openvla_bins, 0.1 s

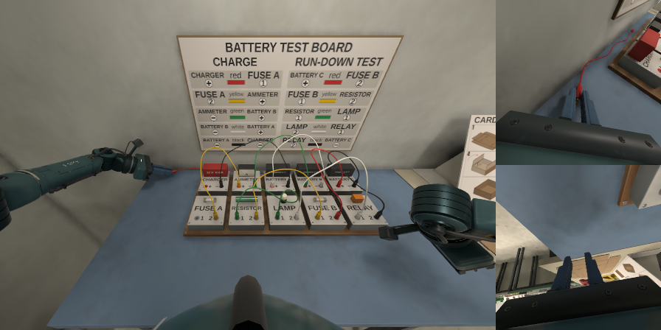R 443 196 363, 64 61 46, 1 -61 79, 24. L -327 27 682, 69 21 69, 52 52 -68, 11. Base. Head 0 38. Camera 469, 0 -79 -62

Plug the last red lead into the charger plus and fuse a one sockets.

128 128 128 128 128 128 57 128 123 117 126 122 126 0 128 128 128 128 128
